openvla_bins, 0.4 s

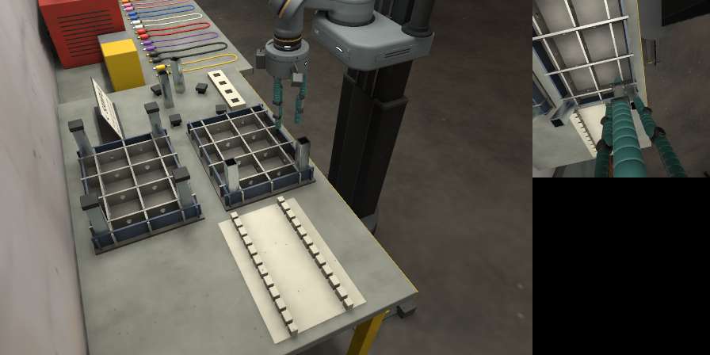R 49 -158 1023, 1 72 70, 57 -58 59, 49. Base. Camera 783, 0 -72 -70

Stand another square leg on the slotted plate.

70 94 162 128 127 127 97 128 128 128
